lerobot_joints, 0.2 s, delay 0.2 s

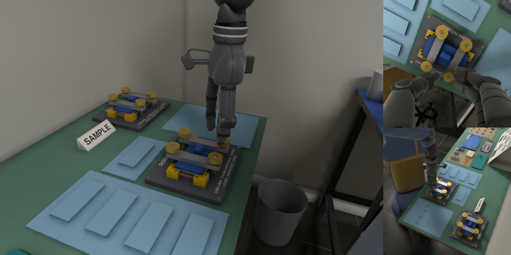R joints 125 11 -114 132 -55 15 -125, 480 56 896, -1 0 -100, 89 -45 -1, 31, tips 0 -27 176, 15 26 178, -15 26 178. Torso joints 562. Camera 114 341 1157, 75 -44 -50, -49 -87 4
{"j1.pos": 125.5, "j2.pos": 11.1, "j3.pos": -114.2, "j4.pos": 132.5, "j5.pos": -54.7, "j6.pos": 15.3, "j7.pos": -124.6, "grip.pos": 20, "thumb_x.pos": 0.0, "thumb_y.pos": -27.3, "thumb_z.pos": 176.5, "index_x.pos": 15.2, "index_y.pos": 25.7, "index_z.pos": 178.0, "middle_x.pos": -15.2, "middle_y.pos": 25.9, "middle_z.pos": 178.4, "t1.pos": 562.2}

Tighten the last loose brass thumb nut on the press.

{"j1.pos": 125.4, "j2.pos": 11.1, "j3.pos": -117.0, "j4.pos": 133.8, "j5.pos": -52.7, "j6.pos": 13.1, "j7.pos": -163.5, "grip.pos": 20, "thumb_x.pos": 0.0, "thumb_y.pos": -27.0, "thumb_z.pos": 176.5, "index_x.pos": 15.2, "index_y.pos": 25.0, "index_z.pos": 177.7, "middle_x.pos": -15.2, "middle_y.pos": 24.9, "middle_z.pos": 177.6, "t1.pos": 561.9}
